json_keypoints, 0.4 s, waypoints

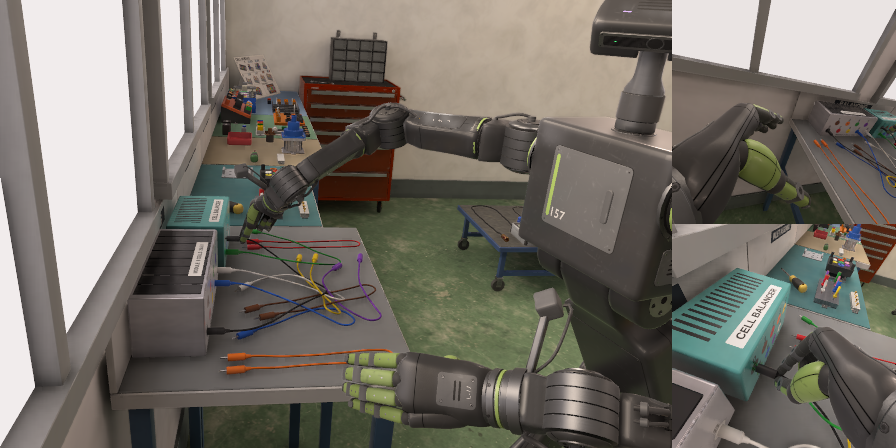R 549 -549 84, 43 -13 -89, -27 -96 1, 0, tips 13 40 124, 16 56 126, 7 45 62, -10 42 56, -22 42 51. L 525 161 191, -2 -85 -53, -96 17 -24, 96, tips 15 12 123, 21 -106 124, 4 -106 125, -13 -107 122, -28 -104 102. Base. Camera 833 654 602, -37 -86 -36, -92 38 6
{"right": {"points": [497.6, -533.8, 191.0, 552.2, -539.4, 83.8, 546.7, -558.7, 83.9], "thumb": [12.9, 40.1, 123.7], "index": [16.0, 55.7, 125.7], "middle": [6.7, 45.3, 62.3], "ring": [-10.3, 42.1, 56.2], "little": [-21.8, 41.5, 51.2]}, "left": {"points": [527.1, 263.0, 255.2, 469.5, 171.0, 177.8, 580.6, 151.6, 205.1], "thumb": [15.0, 12.0, 123.1], "index": [21.1, -105.7, 124.2], "middle": [4.0, -106.2, 125.3], "ring": [-12.6, -106.9, 121.5], "little": [-28.2, -104.4, 102.2]}, "base": [0.0, 0.0, 0.000]}

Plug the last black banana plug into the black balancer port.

{"right": {"points": [509.5, -531.9, 192.4, 564.8, -537.5, 85.6, 559.5, -556.8, 85.7], "thumb": [18.5, 65.9, 111.7], "index": [21.7, 27.1, 110.7], "middle": [6.7, 45.2, 62.1], "ring": [-10.2, 43.6, 55.6], "little": [-21.4, 41.5, 51.0]}, "left": {"points": [528.1, 263.5, 254.6, 470.4, 171.4, 177.3, 581.5, 152.1, 204.5]}, "base": [-0.2, -0.1, 0.000]}
